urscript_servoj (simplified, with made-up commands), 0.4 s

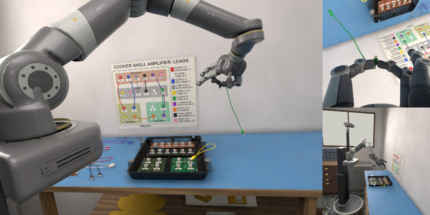R joints 7 48 -46 83 -64 -94 34, 736 -249 361, 62 45 -64, -26 89 38, 4, tips 0 -16 158, 30 94 176, 0 12 160, -30 95 176. Torso joints 892. Base. Camera -128 -424 437, 85 50 -19, 49 -87 -8
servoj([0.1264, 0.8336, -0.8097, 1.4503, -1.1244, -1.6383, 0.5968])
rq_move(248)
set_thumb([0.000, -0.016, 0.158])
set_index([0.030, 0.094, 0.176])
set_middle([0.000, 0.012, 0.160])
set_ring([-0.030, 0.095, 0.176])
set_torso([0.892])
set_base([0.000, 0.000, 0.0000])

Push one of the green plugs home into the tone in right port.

servoj([0.3455, 1.0532, -0.7629, 0.9772, -1.1979, -1.7772, 0.7135])
rq_move(255)
set_thumb([0.000, -0.005, 0.152])
set_index([0.030, 0.095, 0.177])
set_middle([0.000, -0.005, 0.150])
set_base([0.000, 0.000, -0.0002])
